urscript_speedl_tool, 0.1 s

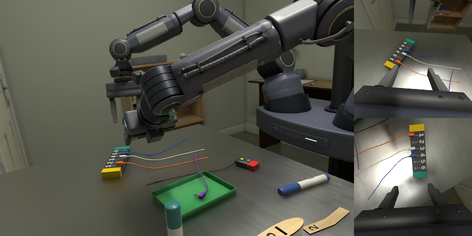R -185 214 824, 0 97 -24, -100 0 -3, 70. L -105 211 615, -33 62 71, 91 0 42, 70. Camera 329, -2 27 96, 100 9 0

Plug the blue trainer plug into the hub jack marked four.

speedl(in_tool([-0.004, -0.003, -0.009, 0.00, 0.00, 0.00]), a=5) # right
rq_move(94) # right
speedl(in_tool([0.000, 0.000, 0.000, 0.00, 0.00, 0.00]), a=5) # left
rq_move(93) # left
